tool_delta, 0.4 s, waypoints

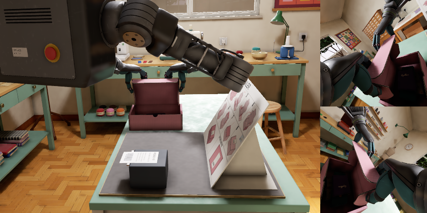R 51 360 1428, -20 92 33, -73 -37 58, 61, tips 14 8 124, 20 84 125, 4 84 125, -12 85 122. L -111 360 1436, 22 93 30, -77 36 -52, 61, tips 14 -8 124, 21 -84 125, 4 -84 126, -12 -86 122. Base. Camera 1362, -1 31 95, 100 3 0

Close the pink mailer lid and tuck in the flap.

R530466518473492487497t502502500i501500500m500500500r499499500 L530534518528492513497t502497500i500500500m500500500r500500500 B500500500
